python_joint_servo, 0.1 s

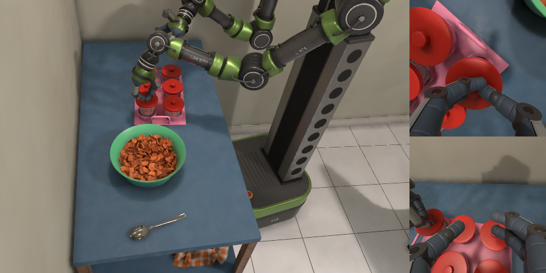R joints 12 -5 129 49 -85 73, 559 -213 1001, 77 1 -64, 0 -100 -1, 35, tips 0 -27 145, 12 26 146, -12 26 147. L joints -30 34 70 -27 -80 -130, 640 -54 889, -6 -4 -100, 94 35 -7, 1, tips 0 9 143, 12 2 141, -12 -21 147. Torso joints 618. Base. Camera 886 944 1839, -31 -59 -75, -93 35 11
right.servo_j([0.205, -0.080, 2.249, 0.856, -1.479, 1.271])
right.gripper.move(0.035)
right.move_thumb(0.000, -0.027, 0.145)
right.move_index(0.012, 0.026, 0.146)
right.move_middle(-0.012, 0.026, 0.147)
left.servo_j([-0.519, 0.594, 1.227, -0.463, -1.394, -2.277])
left.gripper.move(0.001)
left.move_thumb(0.000, 0.009, 0.143)
left.move_index(0.012, 0.002, 0.141)
left.move_middle(-0.012, -0.021, 0.147)
torso.move(0.618)
base.move(0.000, 0.000, 0.000)

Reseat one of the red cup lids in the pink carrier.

right.gripper.move(0.036)
right.move_thumb(0.000, -0.027, 0.146)
right.move_index(0.012, 0.026, 0.147)
left.servo_j([-0.533, 0.589, 1.232, -0.496, -1.392, -2.269])
left.gripper.move(0.000)
left.move_thumb(0.000, -0.005, 0.136)
left.move_index(0.012, 0.004, 0.140)
left.move_middle(-0.012, 0.003, 0.138)
